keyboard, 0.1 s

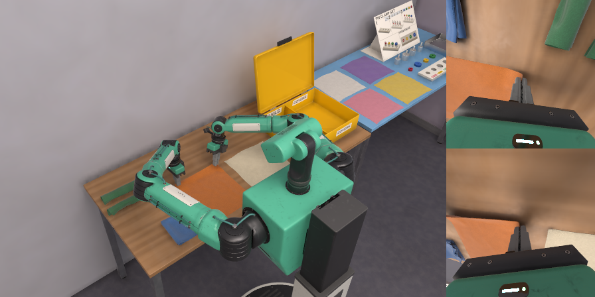R -57 1488 1531, -12 96 -26, 61 27 75, 2. L -236 1485 1396, 8 99 -10, -60 13 79, 2. Base. Camera 1519, -1 67 74, 100 1 0

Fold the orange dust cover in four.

R> d4 r8 s4 i1 q1 j1 x2 L> d4 r8 s5 i1 j1 x1
